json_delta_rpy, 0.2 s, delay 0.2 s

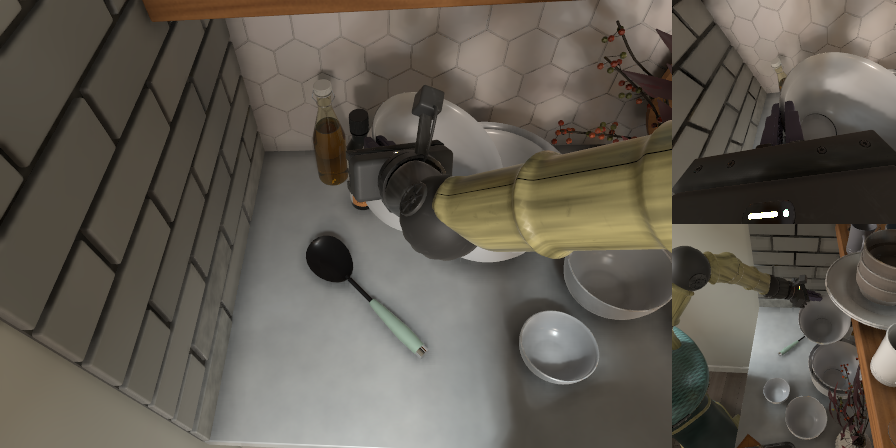R 184 689 339, 40 80 -45, 86 -50 -12, 6. Camera -117 377 778, 34 47 -81, 74 -67 -8

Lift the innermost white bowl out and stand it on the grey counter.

{"arm": {"position": {"x": -39.5, "y": -8.8, "z": -16.7}, "rotation": {"roll": -2.7, "pitch": -2.3, "yaw": 3.7}, "grip": 0.00}}
